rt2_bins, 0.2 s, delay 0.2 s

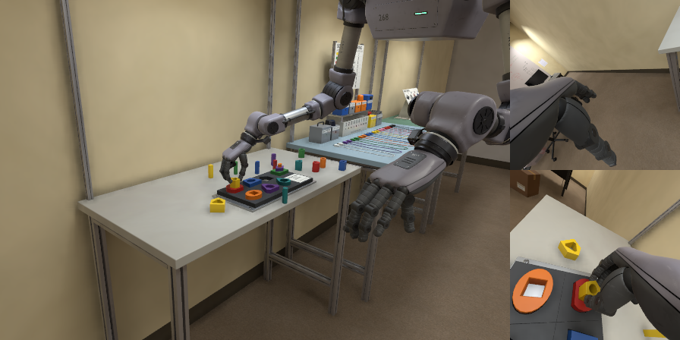R 410 -370 920, 0 1 -100, 100 -6 0, 24, tips 16 27 124, 22 67 126, 5 65 125, -12 43 55, -28 40 51. L 493 357 1074, 12 3 -99, -98 18 -11, 96, tips 15 12 123, 26 -105 124, 5 -106 125, -16 -106 122, -40 -102 103. Base. Camera 942 713 1340, -47 -83 -31, -87 49 2

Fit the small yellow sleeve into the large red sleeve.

0 128 128 124 128 128 128 232 128 128 128 128 128 128 128 128 128 128 128 128 128 128 128 128 128 128 128 128 128 0 128 128 128 128 128 128 128 128 128 128 128 128 128 128 128 128 128 128
